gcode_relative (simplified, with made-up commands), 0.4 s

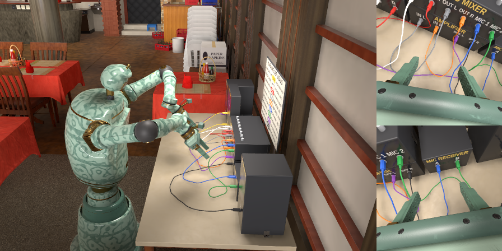R 591 -135 201, 67 -1 -75, 0 -100 1, 80. L 531 116 211, 67 7 -74, 17 -98 6, 80. Base. Camera 550 -1538 1013, -3 90 -43, 100 3 0

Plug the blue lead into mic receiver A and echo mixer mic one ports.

T1 G91 G1 X-20.2 Y0.0 Z10.8 A0.4 B-1.8 C0.0 S79.9
T2 G91 G1 X-20.2 Y12.9 Z4.1 A2.3 B-1.1 C1.3 S79.9
